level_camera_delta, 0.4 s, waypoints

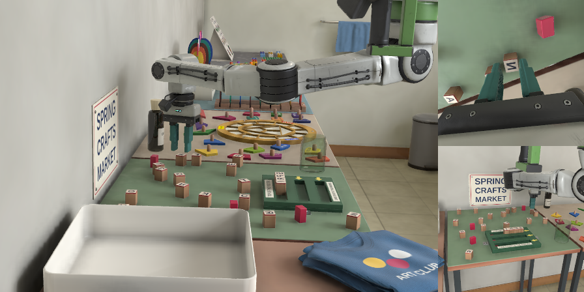R -92 453 1843, 0 100 0, -95 0 32, 30. Base. Camera 508, 1 24 97, 100 -3 0

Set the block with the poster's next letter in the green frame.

R500520500500500500500 B500500500
